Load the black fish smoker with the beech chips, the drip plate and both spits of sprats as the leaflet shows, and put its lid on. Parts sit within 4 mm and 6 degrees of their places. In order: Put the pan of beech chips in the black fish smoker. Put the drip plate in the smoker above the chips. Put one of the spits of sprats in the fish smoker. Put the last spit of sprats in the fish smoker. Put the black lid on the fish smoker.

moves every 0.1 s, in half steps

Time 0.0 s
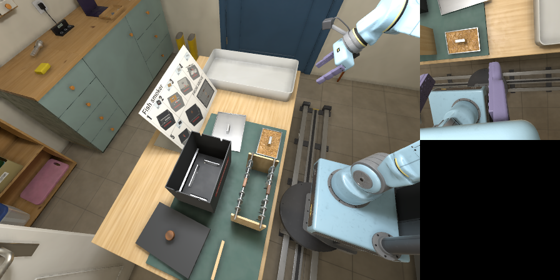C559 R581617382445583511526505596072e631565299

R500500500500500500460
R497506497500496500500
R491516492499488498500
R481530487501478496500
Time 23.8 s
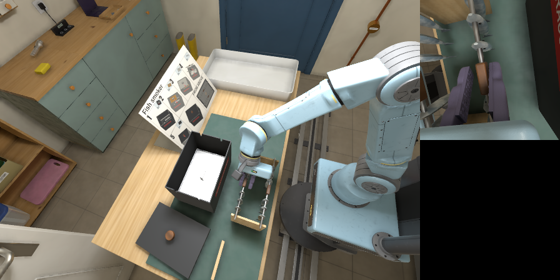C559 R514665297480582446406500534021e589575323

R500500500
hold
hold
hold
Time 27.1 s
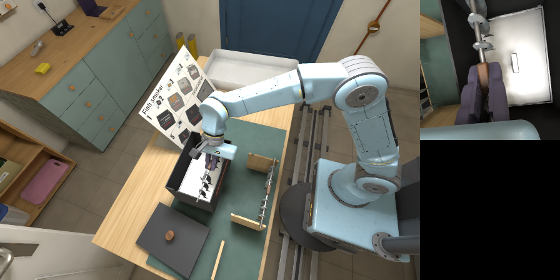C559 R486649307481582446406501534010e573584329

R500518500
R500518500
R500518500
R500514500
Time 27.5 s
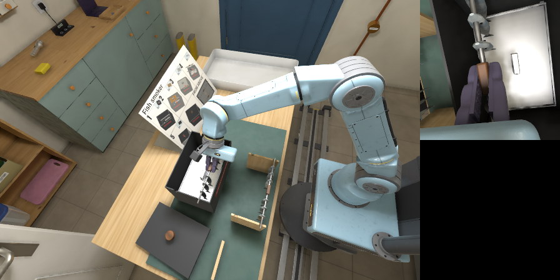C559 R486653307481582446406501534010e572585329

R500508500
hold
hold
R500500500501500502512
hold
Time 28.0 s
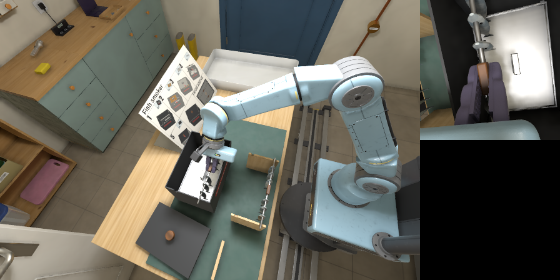C559 R485653307481582446406500534012e572585329

R500500500500500500500
hold
R498500501
R496500501
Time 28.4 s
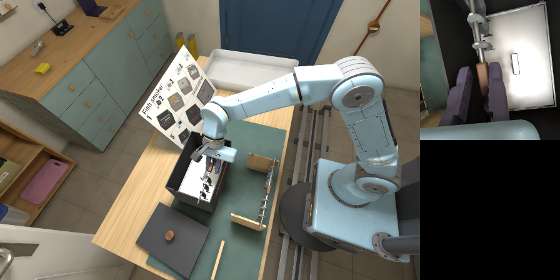C559 R485653307481582446406500534022e572585330

R494496502
R498486501
R500472500
R500460500
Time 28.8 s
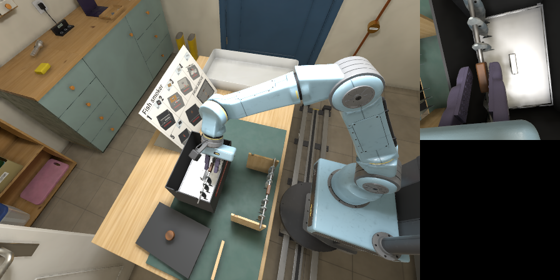C559 R485650307481582446406500534022e573585329

R510454499
R529450493
R553464487
R577492484e567460487
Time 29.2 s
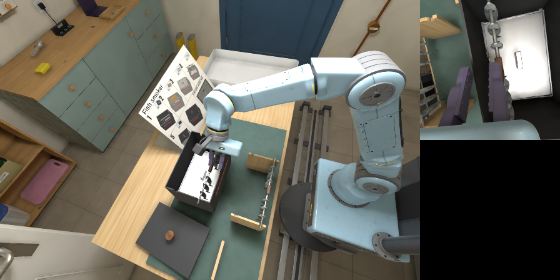C559 R491641306480582446406500534022e580580326

R591514482
R596524480
R594528478
R594530480
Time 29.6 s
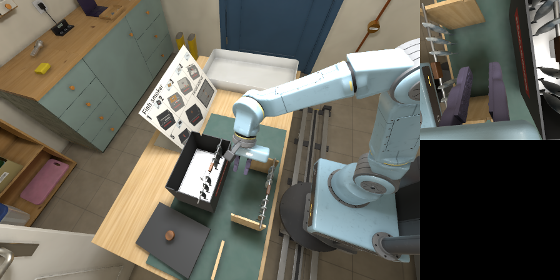C559 R511645302480582446406500534022e596572322

R591530482500500500500
R584530481
R571524486
R551518490
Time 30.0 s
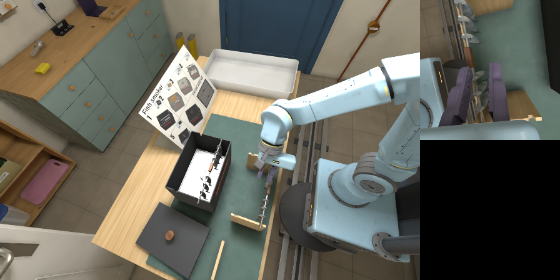C559 R529651298480582446406499534022e608567314

R532510494
hold
hold
hold
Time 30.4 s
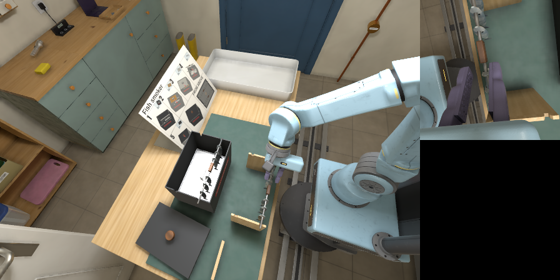C559 R533653298480582446406500534022e611567313

R499518492502500499500
R499534484
R498538480
R496534482499500498500
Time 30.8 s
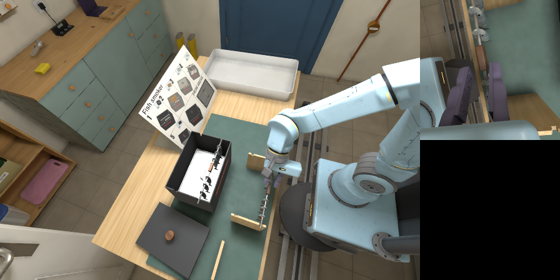C559 R533658295480582447406500534022e608567314

R496530482
R497524484
R500520485
R498518486
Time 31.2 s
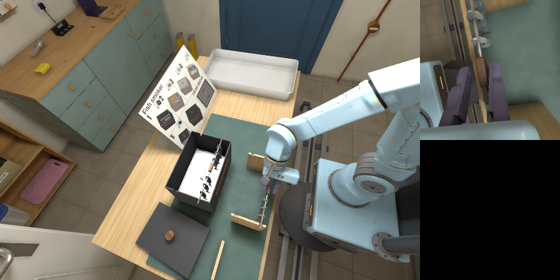C559 R533663292481582446406500534022e604568316

R498512492
hold
hold
R500500500
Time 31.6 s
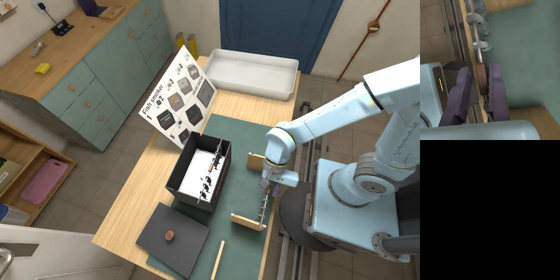C559 R532665290481582446406500534022e603569316

R500500500500500500479
hold
hold
hold
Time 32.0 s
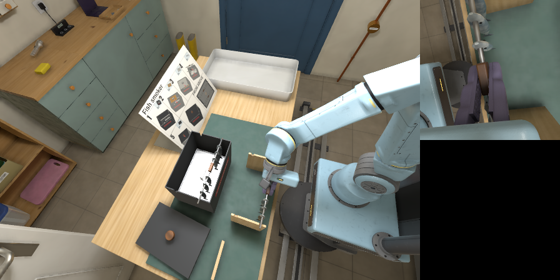C559 R533665290481582446406500534010e603569316

hold
hold
R498496501
R498482501
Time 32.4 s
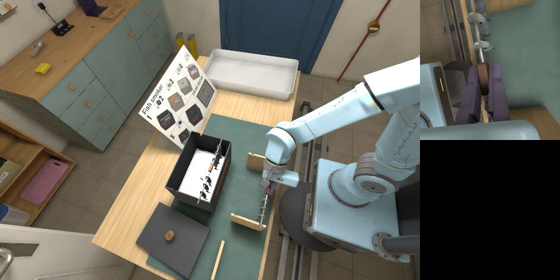C559 R532665290481582446406501534010e603569316

R496460501
R492436502
R483420505
R464414513
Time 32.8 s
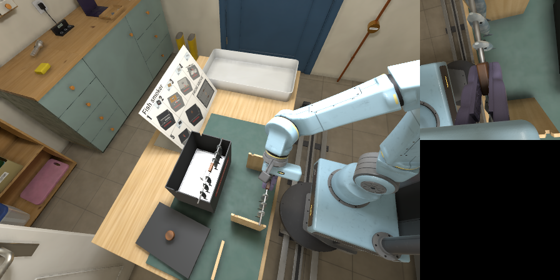C559 R529650291481582447406500534010e609567312

R447418519
R435426525
R429428527
R427430528
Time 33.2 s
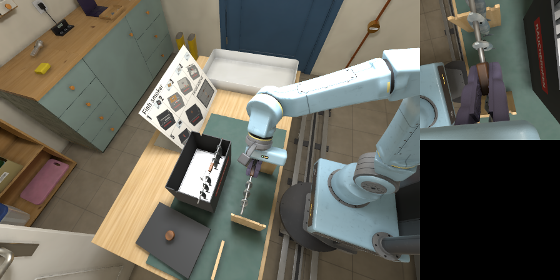C559 R515634297481582447406501534010e604568315

R426432526
R423442527499500503500
R415454531e429534541
R408474534
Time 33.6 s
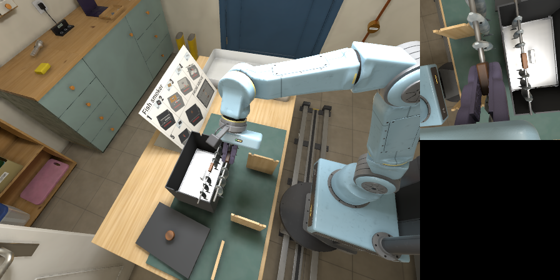C559 R497622303481582446406500534010e591574322

R405490537
R404502535
R407512536
R419538530
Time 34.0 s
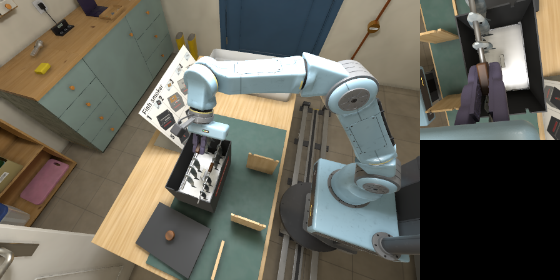C559 R477624310481582446406500534010e570587329

R434564523
R453580517
R468584512
R482566508
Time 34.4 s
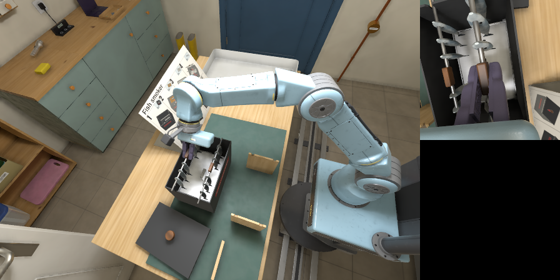C559 R468641314481582446406500534010e559597332

R487544506
R495522504
hold
hold
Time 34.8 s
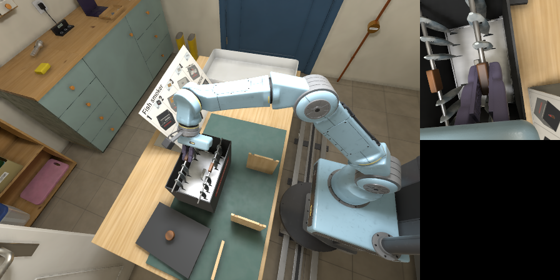C559 R467645314481582446406500534010e557599333

R500498500
R500500500
R500510500
R500520500499500498500
R500522500
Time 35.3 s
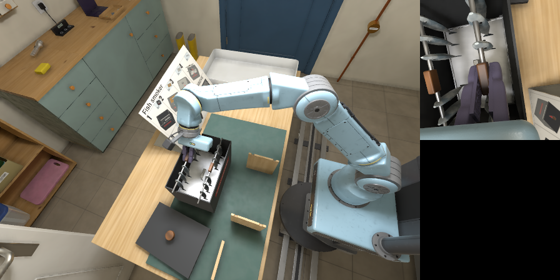C559 R466647314481582446406500534010e557599333

R500518500
R502516499
R500518500
R500518500
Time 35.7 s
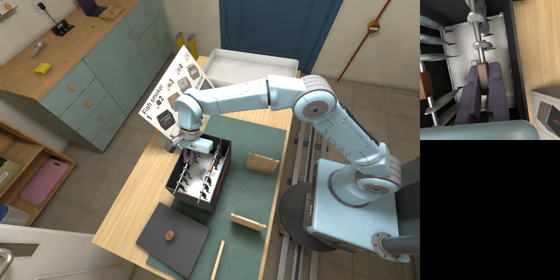C559 R467651314481582446406501534010e557600333

R500516500
R500510500
hold
hold
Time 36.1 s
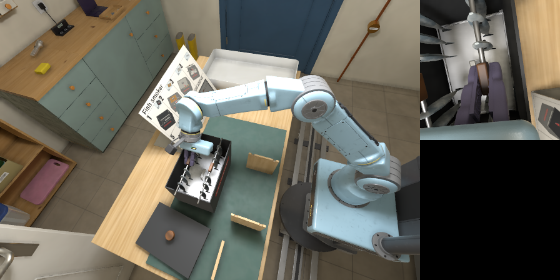C559 R467654314481582446406501534010e557600334

R500500500500500500540
R500500500500500500540
R500500500500500500540
R500500500500500500534
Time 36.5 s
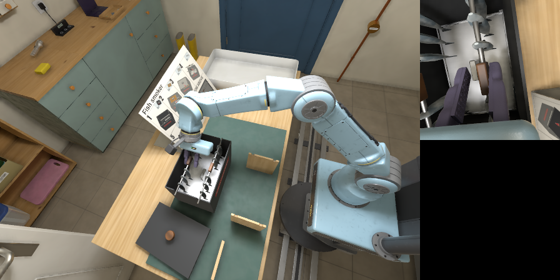C559 R467654314481582446406501534031e556600334

hold
hold
hold
R498500501
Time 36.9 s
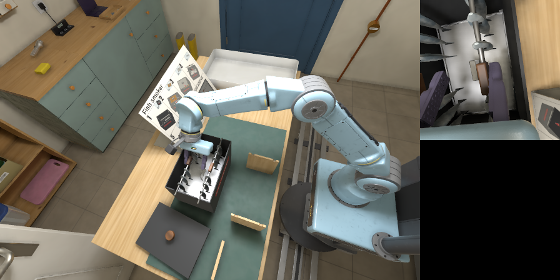C559 R467654314481582446406501534052e556600334

R494498502
R496490501
R499478503
R501464502
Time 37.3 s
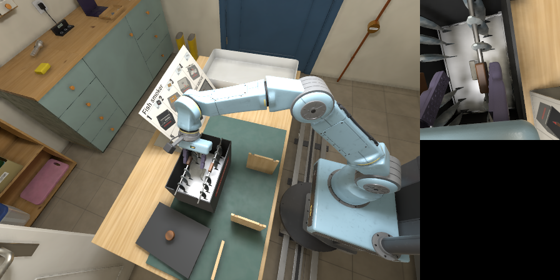C559 R466651314481582446406501534052e556601333

R499456498500502500500
R496454487500510500500e510486491
R492458475500520500500
R489468459502528499500
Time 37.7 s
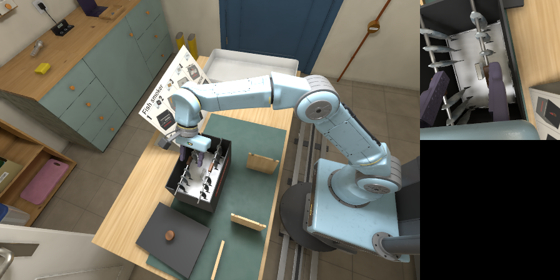C559 R465642312477582448409501541052e558598331

R487478445502534499500
R483484440502538499500
R484490442501538497500
R483496440499536498500
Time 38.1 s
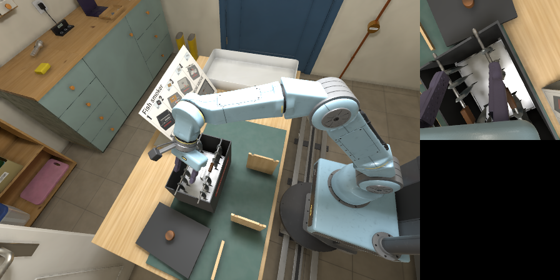C559 R462638300465583457423501564052e561592320

R485500440500536500500
R486508442502536499500
R486516444502538499500
R485528446501538497500
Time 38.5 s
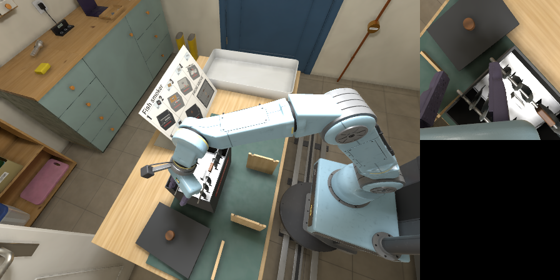C559 R459640287455584469444501583052e562589308

R487534452501536497500
R488542456502536499500
R489546459502536499500
R490550463499536498500
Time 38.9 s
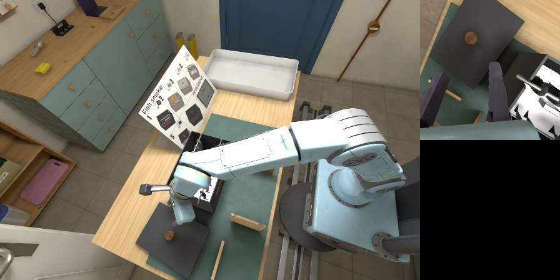C559 R456648277450585483468500595052e561590295

R492554467499538498500
R492554469501538497500e492526416
R495554470501536497500e493534406
R496552474499532498500e494540408
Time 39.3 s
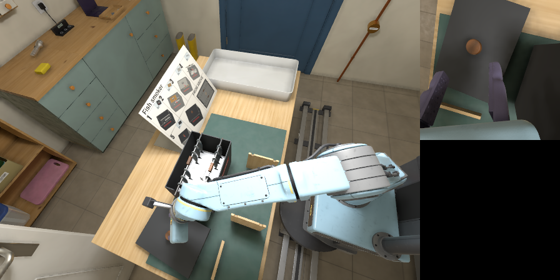C559 R454660270448586497496500600052e560596278

R496550480499530498500e495550405
R494548481501528497500e494562403
R495550478501530497500e494578397
R496544482502528499500e495580407
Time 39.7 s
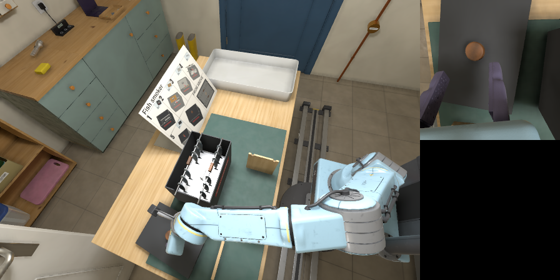C559 R453670266450586509519501598052e558609258

R498532486502520499500e498566434
R498518492500512500500e498544461
hold
R500504500
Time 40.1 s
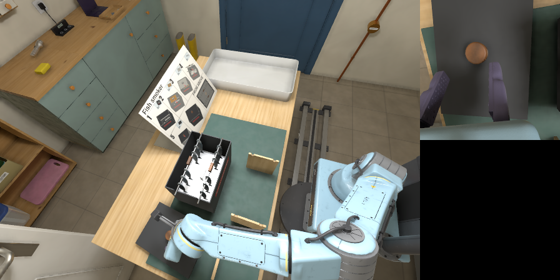C559 R453675264452586514529500596052e558619248

hold
R500500500
R498506501
R492520502503502501500e493526490
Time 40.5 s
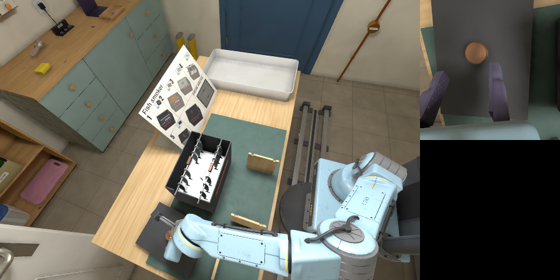C559 R453675264452586514529500596052e558620248

R487534504e487542485
R484538501e485546486
R484532503e484540490
R486528502e487534494
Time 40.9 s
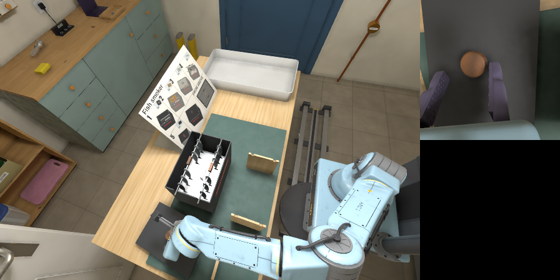C559 R450682265451586516530500595052e555629245

R486524502e489532497
R488522502e489528499
R490518501e492522501
R494508502
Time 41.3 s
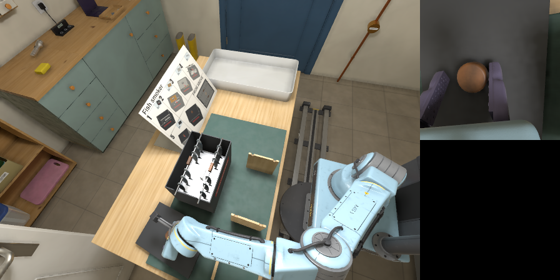C559 R447687265451586516530500595052e552635245

hold
hold
R500500500500500500460
R500500500500500500460
